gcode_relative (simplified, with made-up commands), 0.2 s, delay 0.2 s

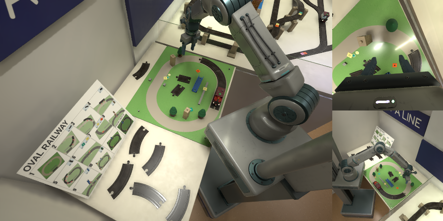R 672 17 924, 1 0 -100, 19 -98 0, 63. Base. Camera -24 516 1617, 45 -23 -86, -43 -90 2

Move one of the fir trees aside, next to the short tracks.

M100 (base) 31.1 0.0 0.0
